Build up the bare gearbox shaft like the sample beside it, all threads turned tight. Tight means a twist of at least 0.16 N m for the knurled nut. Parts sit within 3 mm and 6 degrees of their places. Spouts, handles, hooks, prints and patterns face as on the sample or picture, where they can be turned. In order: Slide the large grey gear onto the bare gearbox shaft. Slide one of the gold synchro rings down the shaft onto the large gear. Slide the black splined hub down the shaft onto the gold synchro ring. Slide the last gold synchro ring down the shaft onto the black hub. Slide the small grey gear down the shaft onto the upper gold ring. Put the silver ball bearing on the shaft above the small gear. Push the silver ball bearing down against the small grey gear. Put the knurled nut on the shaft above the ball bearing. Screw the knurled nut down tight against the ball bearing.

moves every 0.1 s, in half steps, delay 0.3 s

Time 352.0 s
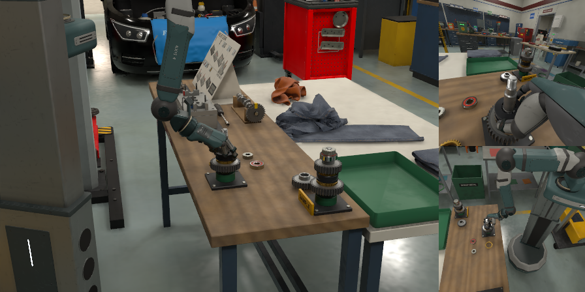C521 R500653625531583547583500445030t519519624i515583624m506545563e471524615

R502498500t500498499i497504499
R489494492t500497499i498506499
R473484481500504500500t499483499i499514500m500499505
R455472480500504502500t498484500i500511501m500500506
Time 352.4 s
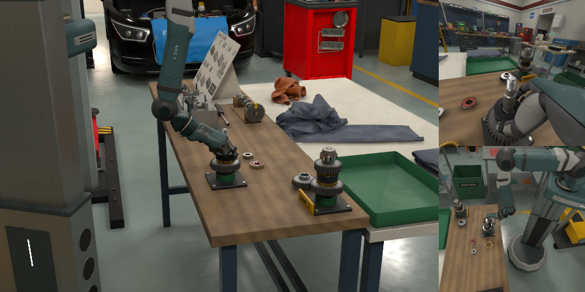C521 R501653625531583547583500445035t518515624i516585625m506545563e471524615

R443464488t497490501i500505501m500500506
R442468508498496502500t498499501i500496501m500500506
R446476530498490500500i500493500m500499505
R457488554498482502500
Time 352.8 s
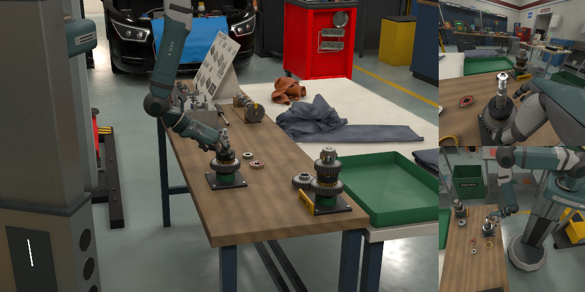C521 R492648622531583545582500443055t517501624i515598625m506544569e471520613

R472502568498478502500m500500502
R495516576498476502500
R515530578498476502500
R536542575498480502500
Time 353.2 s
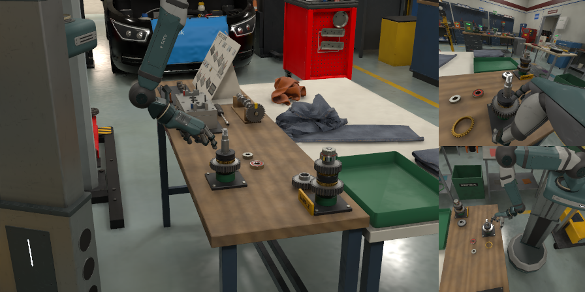C521 R483645631525585547588500453050t516502625i515590625m506543573e470518621

R550548567498484500500
R548540553500490500500
R537528535500494500500
R520514515
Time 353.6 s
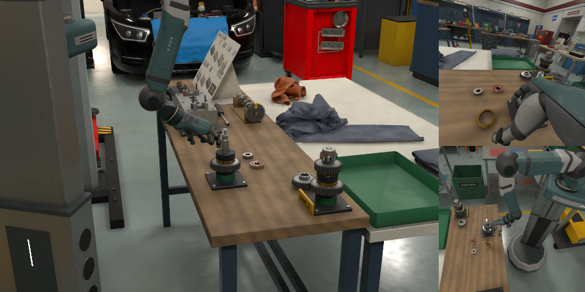C521 R489653647518586549594500466050t516502625i515590625m506544574e468523632

R507504505
hold
hold
R499516506500498500500t499503499i500498500
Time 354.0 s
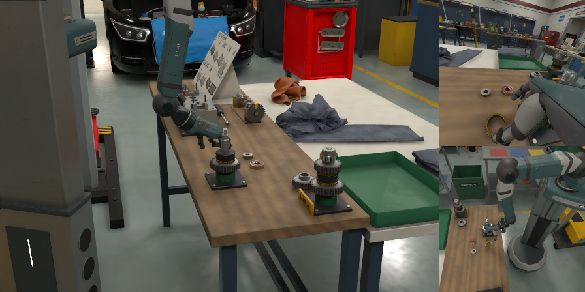C521 R494657651516586549595500469050t516502625i515590625m506544574e468526635

R500534512500496500500t500510500i501488500m500500499
R501548516500496500500t500502500i500498501m500500501
R505550517500496500500i500501500
R504542513m500500501
R500530510500498500500
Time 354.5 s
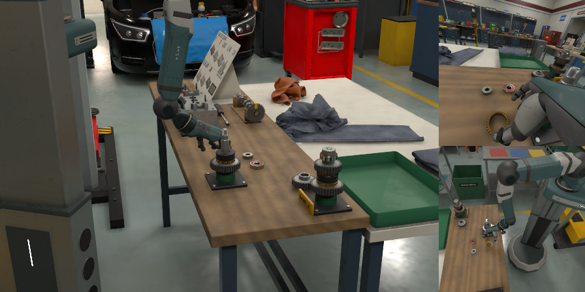C521 R494662653515586549596500470041t515508624i516584625m506544574e467532636

R501524508500498500500i500501500
R501520506
R501510504
hold
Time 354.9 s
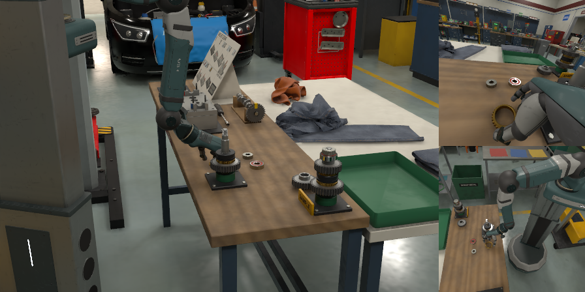C521 R495670656514586550596500472046t516505625i515588625m506544575e465540637

Rt499500500
hold
Rt500504500i500495500
hold
Ri500495500
Rt500503500i500495500
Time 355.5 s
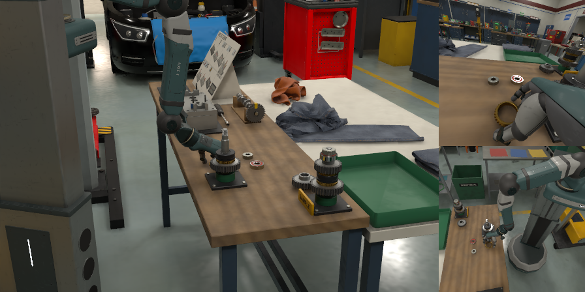C521 R495672657514586550596500473045t515505625i515587625m506544575e465541637

Rt499503500i500495500
Rt499503500i500495500
Rt499503500i500495500
Rt500503500i500495500
Rt500501500i500498500
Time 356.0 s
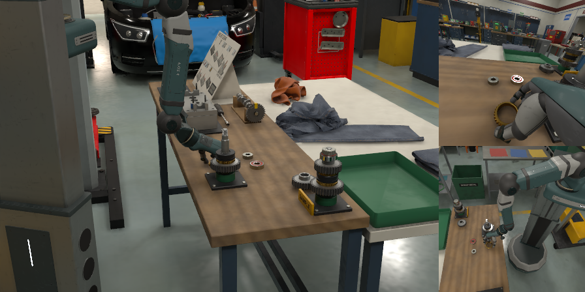C521 R495672657514586550596500473037t516510625i515580625m506544575e465541637

Rt500506499i500494499m500500498
Rt500511499i501489498m500500497
Rt500513499i501488498m500500497
R500498500t500515499i501486498m500500497
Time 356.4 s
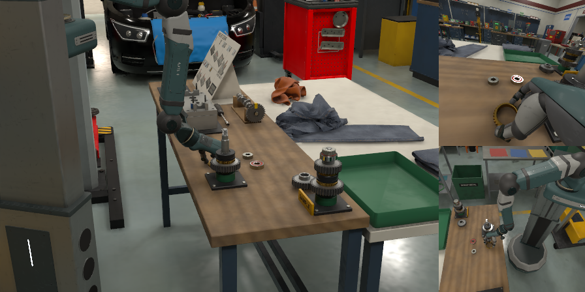C521 R495672657514586550596500473035t515510625i515577625m506544574e465541637

R500480498m500500497
R503458496m500500497
R504432488500502500500m500500497
R507412483500504500500
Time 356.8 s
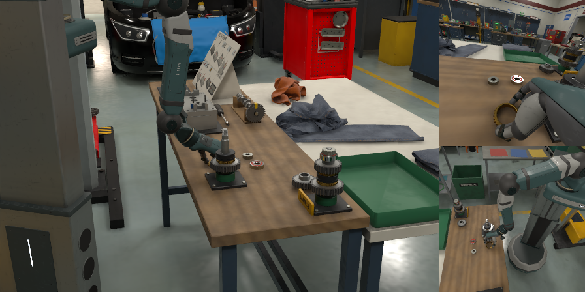C521 R495670657514586550596500473033t515512625i515576625m506544570e465539637

R508402475500506500500m500500497
R510400467500508500500
R511402459500510500500m500500497
R512404453500512500500
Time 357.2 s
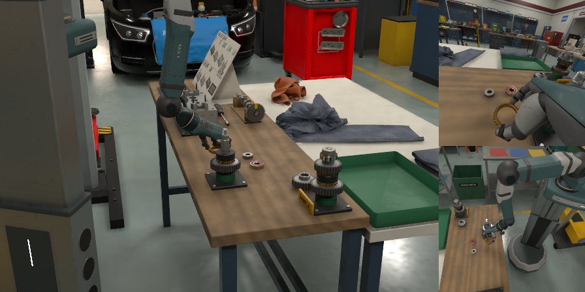C521 R496653653516586549595500470033t515512625i514576625m506544567e467522635

R513412445500514500500m500501498
R513422435500516500500
R510446431500518500500
R508470428500518500500
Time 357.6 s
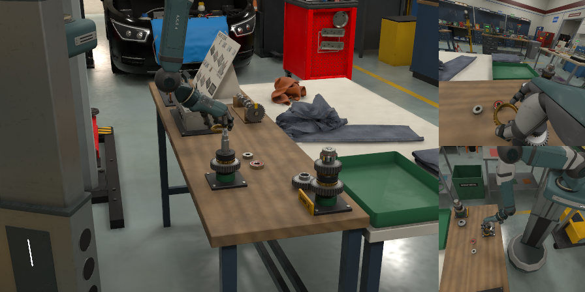C521 R499633643520586548592500462034t515512625i514576625m506544564e466502627

R507492436500516500500
R506504450500512500500
R505506470
R502502488500502500500
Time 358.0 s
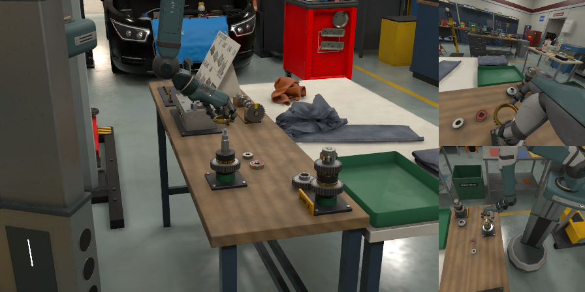C521 R501625629526586545587500450034t515512625i514576625m506545563e465494617

hold
hold
R500514498500500500500
R502530498
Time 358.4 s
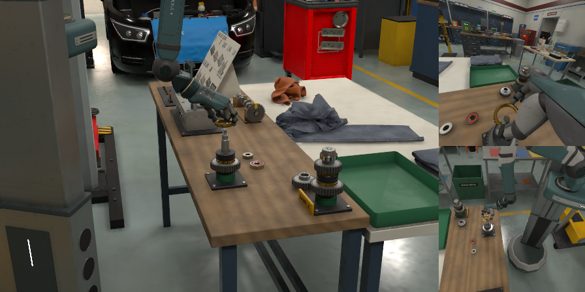C521 R501626625527586544585500448034t515512625i514576625m506545563e466495615

R502544500
R502548500
R500550500
R498550498
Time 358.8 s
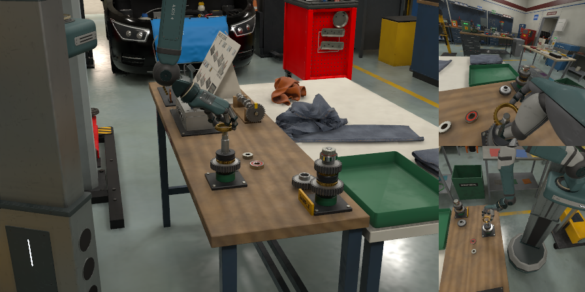C521 R502631625527586544585500448034t515512625i514576625m506545563e467500614

R498546498
R500542498
R500534500
R498524500
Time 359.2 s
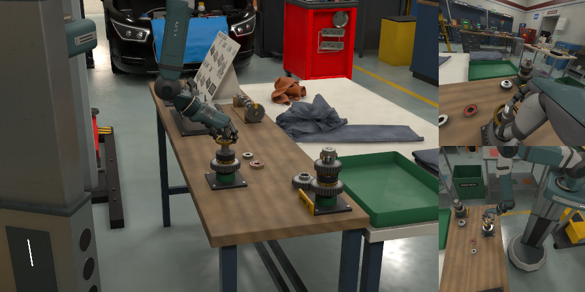C521 R502642625527586544585500448034t515512625i514576625m506545563e470511615

hold
R500504498
hold
hold
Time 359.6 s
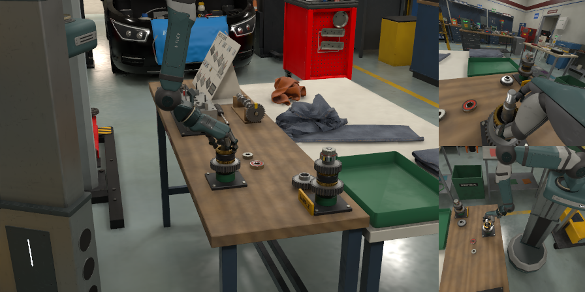C521 R502647625527586544585500448034t515512625i514576625m506545563e471516615

R500500500
hold
hold
Rt499515498i502487498m500500499
R500500500
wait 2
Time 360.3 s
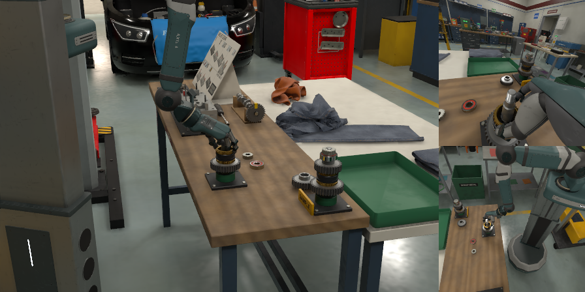C521 R502647625527586544585500448034t515512625i515576625m506545563e471516615

hold
Rt500513499
Rt500506500i501494500
Rt500499500i500501500
Rt500498500i500502500
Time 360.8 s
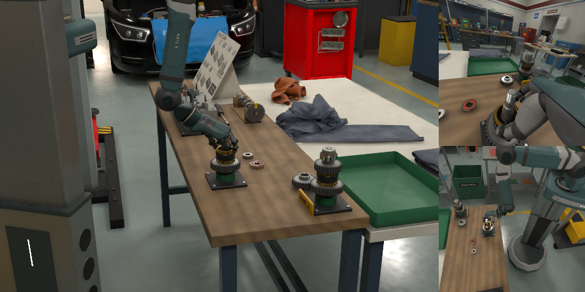C521 R502647625527586544585500448034t515512624i515576625m506545563e471516615

Rt500496500i500504500
Rt500489500i500513500m500499503
Rt500485500i500519500m500499506
Rt500490500i500515500m500500507
Ri500507500m500500506
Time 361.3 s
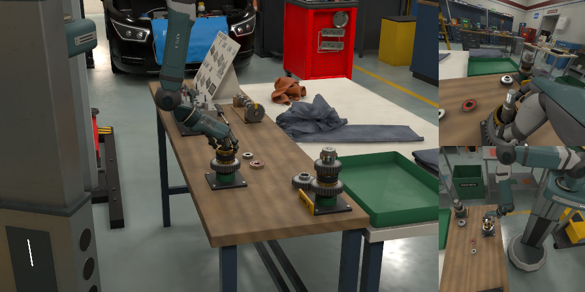C521 R502647625527586544585500448039t515508625i515580626m506545563e471516615

Ri500501500m500500506
hold
R497494491500502500500
R493484479500506500500
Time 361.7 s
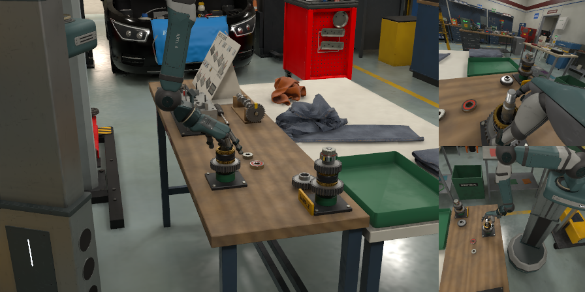C521 R502647625527586544585500448059t515496625i515598626m506544570e471516615

R494476461502510500500
R503472446502516498500
R520478439502516498500
R541488438502516498500
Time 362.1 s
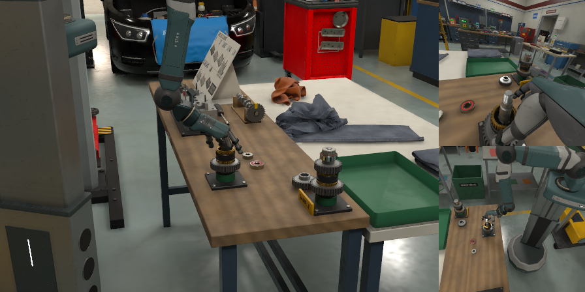C521 R501645622528586543584500445059t515496625i515597626m506544574e470514611

R564502446502514498500
R583516455503512496500
R594524469503508496500
R600526482503504496500
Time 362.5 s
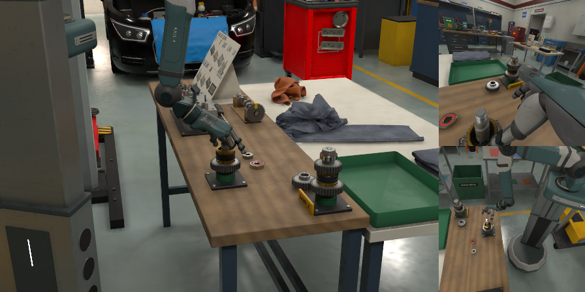C521 R507641609534584541576500436059t515496625i515597626m506544574e470511603

R602526495
R600526507502500498500
R599526513503498496500
R597524516503498496500
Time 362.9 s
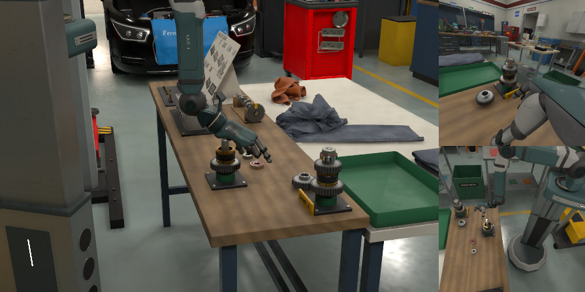C521 R528647604538583541573500432059t515496625i515597626m506544574e470519602

R583520516
R561514510500498498500
R536508504
R514504500
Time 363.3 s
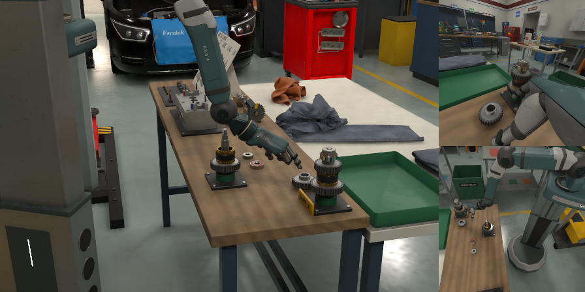C521 R549652608539581544574500433059t515497625i515597626m506544574e470531605

hold
hold
R500502502
R503516507
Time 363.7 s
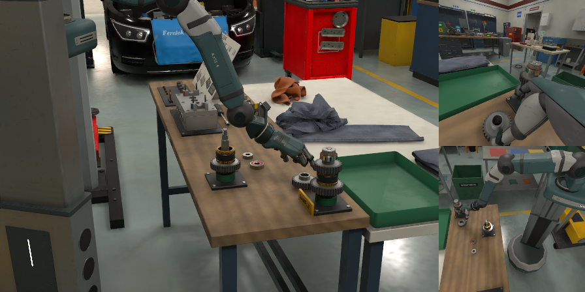C521 R556653608539581544575500434059t515497625i515597626m506544574e470535605

R508534512500498500500
R512546514
R514550514500498500500
R510544514500498500500
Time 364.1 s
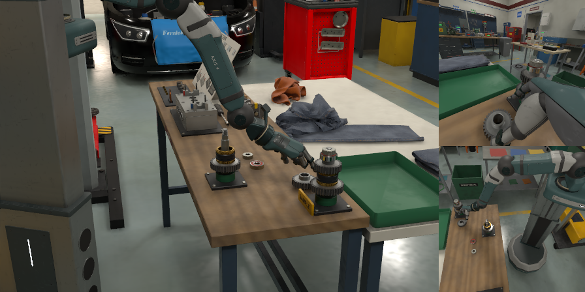C521 R556657610539581544575500434059t515497625i515597626m506544574e469540606

R509534510
R507524507
R503518505500498500500
R502510502
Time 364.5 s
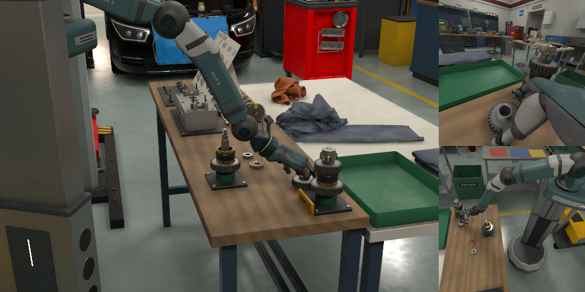C521 R559666613538581545576500435059t515497625i515597626m506544574e466553607

hold
hold
hold
hold
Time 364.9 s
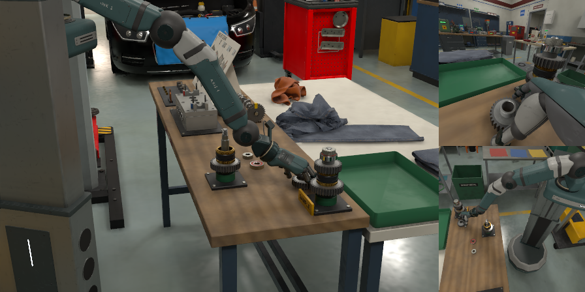C521 R559669613537581545577500436059t515497625i515597626m506544574e464557608

Rt500504500i500496500
R500500500
Rt500504500
Rt500503500i500497500
Rt500503500i500497500
Rt500503500
Rt500503500i500497500
Rt500503500i500497500
Rt500503500i500497500
Rt500503500i500502500
Rt500503500
Rt500503500
Rt500499500i500501500
Rt500510500i500489501m500500499
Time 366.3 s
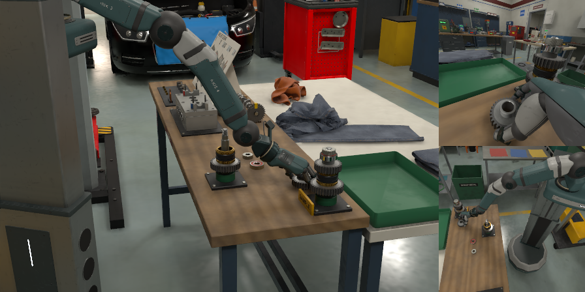C521 R559669613537581545577500436045t515507625i515591626m506544574e465557608

Rt501522498i501477499m500500497
Rt502532495i502468496
R500496500m500500497
R496480501t502532494i502470495m500500497
R489458502m500500497
R473430506m500500497
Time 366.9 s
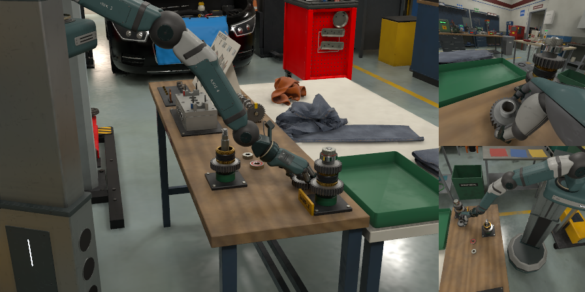C521 R559669613537581545577500436041t515509625i515587626m506544571e465556608

R452412508i504469496m500500497
R437406514500498500500
R428410516m500500497
R422416519500496500500
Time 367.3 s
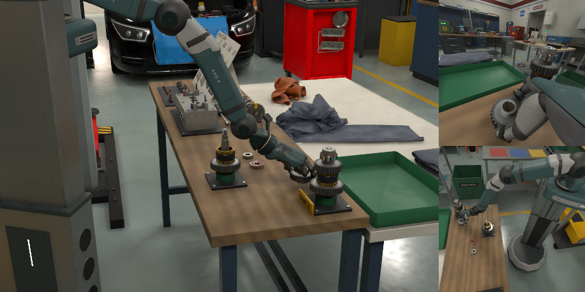C521 R555659614538581545577500436041t514510625i514588625m506544567e470538608

R420418519
R419420521500496500500t505530495m500501498
R417424521
R411432522500496500500
